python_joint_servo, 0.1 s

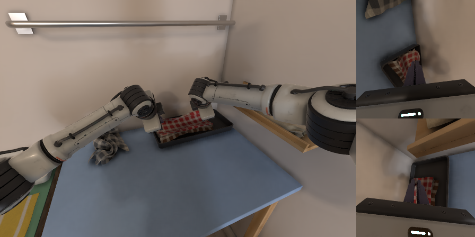R joints 100 4 -115 50 66 -57 -41, 779 -118 81, 72 -20 -66, -69 -27 -67, 8. L joints 71 20 -62 82 36 -74 -23, 702 75 80, 72 -12 -69, 69 28 67, 2. Torso joints 197. Base. Head 0 32. Camera 160 0 428, 85 0 -53, 0 -100 0
right.servo_j([1.739, 0.074, -2.007, 0.865, 1.151, -0.998, -0.718])
right.gripper.move(0.008)
left.servo_j([1.236, 0.343, -1.074, 1.435, 0.623, -1.293, -0.399])
left.gripper.move(0.002)
torso.move(0.197)
base.move(0.000, 0.000, 0.000)
head.move(0.000, 0.559)

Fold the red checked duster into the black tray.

right.servo_j([1.738, 0.082, -2.009, 0.883, 1.153, -1.011, -0.722])
right.gripper.move(0.005)
left.servo_j([1.226, 0.344, -1.071, 1.444, 0.629, -1.300, -0.391])
left.gripper.move(0.000)
head.move(0.000, 0.560)
